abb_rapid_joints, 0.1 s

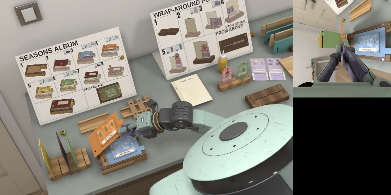R joints 72 65 -66 143 -99 67 83, 631 125 171, 49 69 -53, -3 -59 -81, 1. Torso joints 619. Base. Camera -224 288 1337, 62 -19 -76, -39 -92 -9
MoveAbsJ [71.5,65.0,-66.0,143.1,-98.6,66.8,82.5], vmax, fine, tool0;
g_MoveTo 1.2;
Set_torso [618.7];
Set_base [0.0,0.0,0.0];

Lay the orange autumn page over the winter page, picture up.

MoveAbsJ [81.6,53.3,-72.8,144.3,-97.0,63.1,73.1], vmax, fine, tool0;
g_MoveTo 0.1;
